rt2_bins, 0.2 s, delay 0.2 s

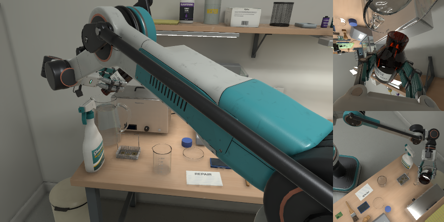R 884 -189 289, -2 -94 -33, 91 -15 38, 69. Camera 12 255 583, 71 -57 -41, -62 -78 2

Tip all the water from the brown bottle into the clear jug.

0 128 127 128 128 128 128 141
